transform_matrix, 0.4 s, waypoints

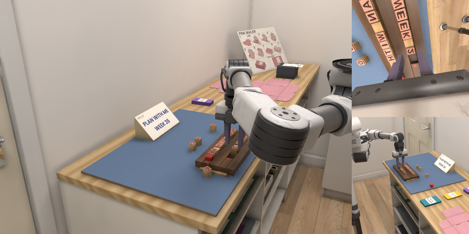R 544 19 70, 0 -1 -100, -100 4 -1, 31. Base. Camera 286 883 498, 44 -82 -36, -89 -46 -2
matrix: -0.044 -0.999 0.005 0.544 -0.999 0.043 -0.007 0.019 0.007 -0.005 -1.000 0.070; gripper: 0.031
base: 0.000 0.000 0.000

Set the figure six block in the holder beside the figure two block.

matrix: -0.448 -0.894 0.001 0.578 -0.894 0.448 0.000 0.136 -0.001 -0.001 -1.000 0.068
